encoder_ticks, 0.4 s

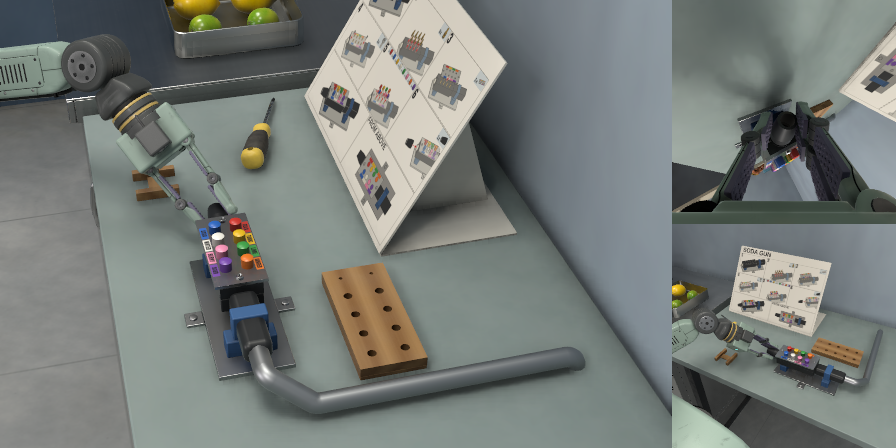R joints -98 87 74 127 64 58 -116, 649 77 50, 49 -59 -64, 85 18 49, 28. Torso joints 582. Camera 520 -1104 905, 19 78 -60, 97 -24 0
932,3041,2889,3494,2773,2703,725,28,582

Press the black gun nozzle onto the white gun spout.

932,3034,2892,3487,2765,2706,739,45,582
